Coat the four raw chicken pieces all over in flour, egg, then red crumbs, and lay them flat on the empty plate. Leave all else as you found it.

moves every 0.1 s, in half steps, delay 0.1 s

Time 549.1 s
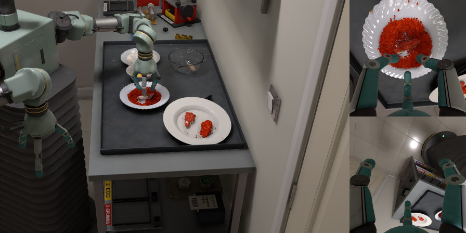C536 R410721505500600500495500600142t500418647i571541647m429541647e345678483 L477759654500600500590500545044t500530647i526485647m474485647e462716721

hold
hold
hold
hold
hold
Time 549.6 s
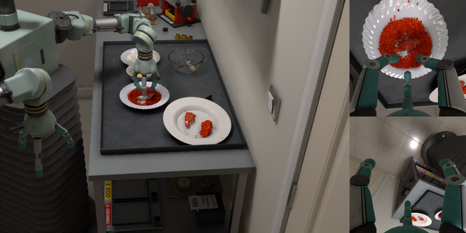C536 R410721505500600500495500600142t500418647i571541647m429541647e345678483 L477759654500600500590500545044t500530647i526485647m474485647e462716721

hold
hold
hold
hold
L497504509500486500500
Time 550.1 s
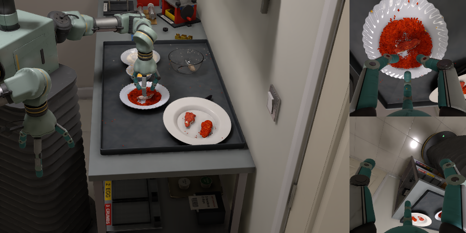C536 R410721505500600500495500600142t500418647i571541647m429541647e345678483 L477759654500600500590500545044t500530647i526485647m474485647e462716721

L498514520500472500500
L497528535500450500500e475520525
L498538545500436500500e467524532
L499546540500444500500e467528528
L499548528500460500500
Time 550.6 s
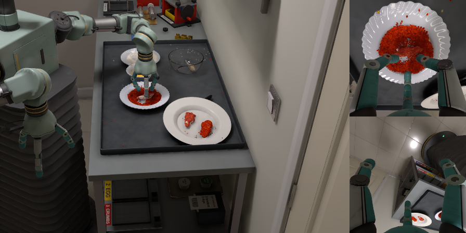C536 R410721505500600500495500600142t500418647i571541647m429541647e345678483 L477763658500600500578500563044t500530647i526485647m474485647e458718724

L499542515
L497532505t500495500i497502500m504502500
Lt500494500i496503500m504503500
L498506501t500494500m504503500
Lt500494500i496503500m504503500
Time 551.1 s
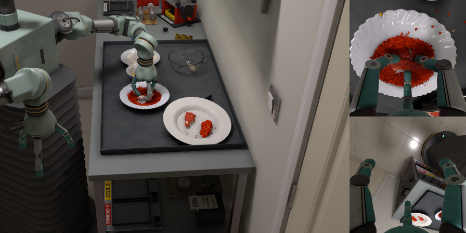C536 R410721505500600500495500600142t500418647i571541647m429541647e345678483 L477771661500600500566500576038t500526647i524486647m477486647e454722727

Lt500494500i496502500m504502500
Lt500494500i496502500m505502500
Lt500494500i495502500m505503500
Lt500494500i495503500m505503500
Lt500493499i494503499m506504499
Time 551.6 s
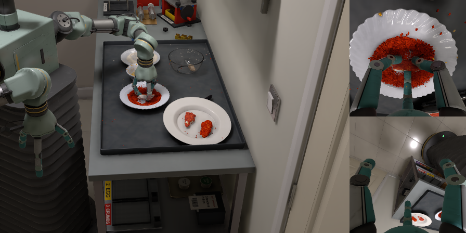C536 R410721505500600500495500600142t500418647i571541647m429541647e346678483 L477771661500600500566500575026t500518647i520489647m481489647e454722727

Lt500493499i494503499m507504499
Lt500492499i493503499m503502499
Lt500498499i493503499m503502498
Li493504499
Lt500497499i496502499m505503498
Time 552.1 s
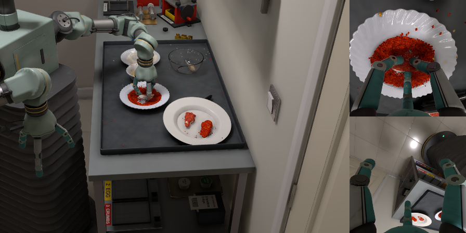C536 R410721505500600500495500600142t500418647i571541647m429541647e346678483 L477771661500600500566500575020t500513648i516491648m481488649e454722728

Lt500493498i494503497m508505497
hold
hold
hold
hold
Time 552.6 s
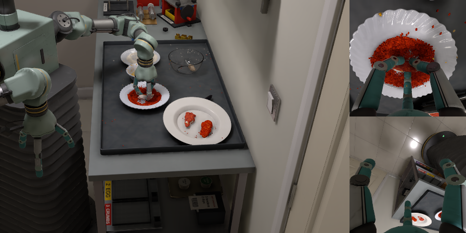C536 R410721505500600500495500600142t500418647i571541647m429541647e346678483 L477771661500600500566500575017t500512648i515492648m482489648e454722727

hold
Lt500495498
hold
hold
hold
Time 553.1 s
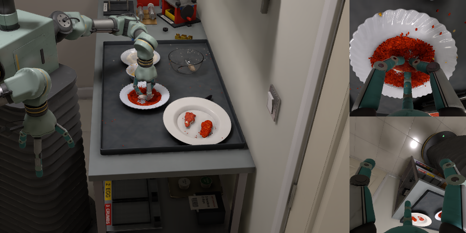C536 R410721505500600500495500600142t500418647i571541647m429541647e346678483 L477771661500600500566500575017t500512647i515492647m482489648e454722727

hold
hold
hold
L498480501
L497460503
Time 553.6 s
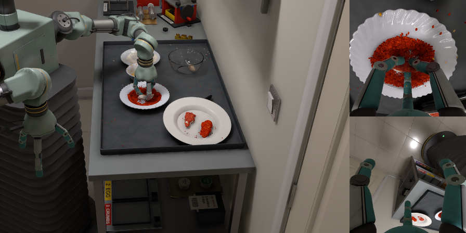C536 R410721505500600500495500600142t500418647i571541647m429541647e346678483 L477771661500600500566500575016t500511647i515492647m482489648e454722727

L496430514500510500500
L492412532500526500500
L486420566500554500500
L479442600500582500500
L475468627500602500500
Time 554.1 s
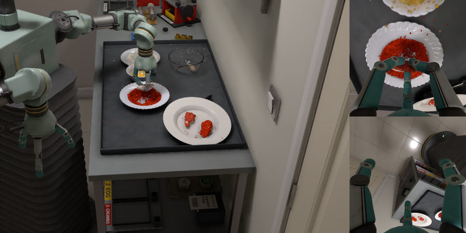C536 R410721505500600500495500600142t500418647i571541647m429541647e345678483 L476759666500600500574500567015t500511647i514493647m482489648e454714731

L473486640500612500500
L472494642500616500500
L474498635500612500500
L477502609500594500500
L484514579500568500500
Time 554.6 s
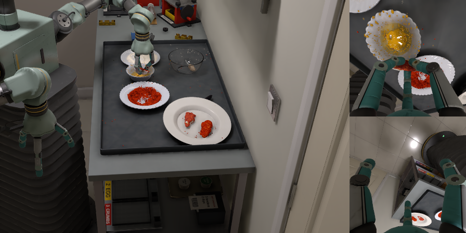C536 R410720506500600500495500600142t500418647i571541647m429541647e346678483 L472756692500600500600500499015t500511647i514493647m482489648e431690749

L490536546500540500500
L495556523
L496560508
L496554501
L497542499
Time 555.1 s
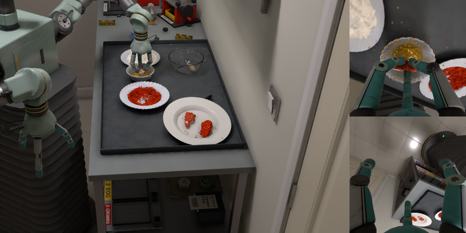C536 R410721505500600500495500600142t500418647i571541647m429541647e346678483 L470764702499600500595501469015t500511647i514493647m483489648e424682751

L497530499
L498520501
L497512499
L492502496
L489494491e499508503
